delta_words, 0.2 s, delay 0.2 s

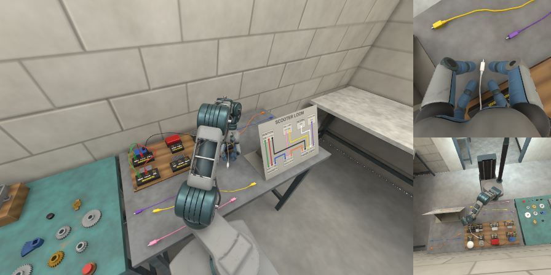R 121 642 549, -2 93 -37, -68 26 68, 44, tips 0 -32 158, 32 0 158, 0 32 158, -32 0 158. Base. Head -28 42. Camera 1555, 0 67 74, 100 0 0

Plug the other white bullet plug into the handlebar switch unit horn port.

R down 8 near 1t500500500i500500500m500500500r500500500 B500500500
